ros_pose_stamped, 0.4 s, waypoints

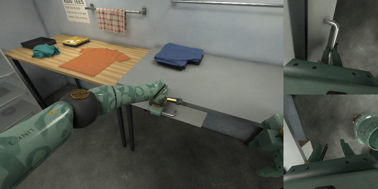R 405 -262 911, 17 -2 -98, -98 12 -18, 60. L 688 -14 742, 36 -9 -93, -89 26 -37, 12. Base. Head 8 40. Camera 208 12 1253, 76 11 -64, 14 -99 0
right_pose: {position: {x: 0.4052, y: -0.2620, z: 0.9113}, orientation: {x: -0.662, y: 0.745, z: -0.065, w: 0.059}}
right_gripper: {position: 0.0600}
left_pose: {position: {x: 0.6877, y: -0.0140, z: 0.7419}, orientation: {x: -0.590, y: 0.786, z: -0.146, w: 0.116}}
left_gripper: {position: 0.0118}
base: {forward: 0.0000, left: 0.0000, turn_left: 0.000}
head: {pan: 0.141, tilt: 0.698}

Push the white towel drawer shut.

right_pose: {position: {x: 0.4057, y: -0.2625, z: 0.9110}, orientation: {x: -0.662, y: 0.745, z: -0.065, w: 0.059}}
left_pose: {position: {x: 0.6936, y: -0.0173, z: 0.7422}, orientation: {x: -0.586, y: 0.788, z: -0.149, w: 0.119}}
left_gripper: {position: 0.0000}
